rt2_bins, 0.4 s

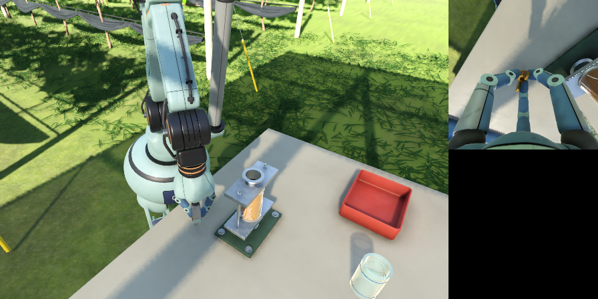R 298 -51 58, 0 0 -100, 79 62 0, 11, tips 0 -14 147, 10 7 146, -12 7 147. Camera 705 -198 581, -70 39 -60, 49 87 0

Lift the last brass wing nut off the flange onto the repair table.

0 128 127 99 128 128 128 255 128 128 128 128 128 128 128 128 128
